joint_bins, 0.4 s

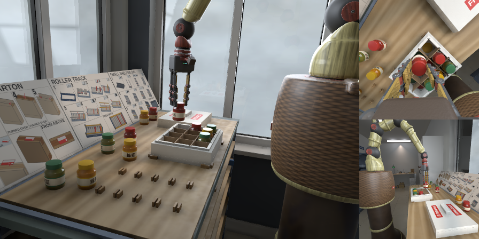R joints -5 19 41 90 0 29 40, 565 45 199, 1 0 -100, -58 -82 0, 40. Torso joints 418. Base. Camera 102 972 395, 43 -87 -26, -89 -46 6

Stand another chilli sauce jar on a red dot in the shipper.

128 117 142 149 128 105 128 61 128 128 128 128
